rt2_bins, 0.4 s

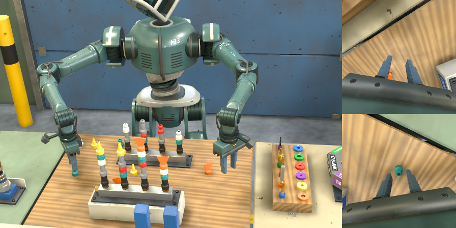R 529 -330 52, 0 -1 -100, -88 -48 1, 36. L 628 266 106, 0 -1 -100, 67 -74 1, 36. Base. Camera 2057 207 1179, -86 -8 -51, -6 100 -6

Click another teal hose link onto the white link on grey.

0 128 128 113 128 128 128 173 128 128 128 128 128 128 172 128 128 128
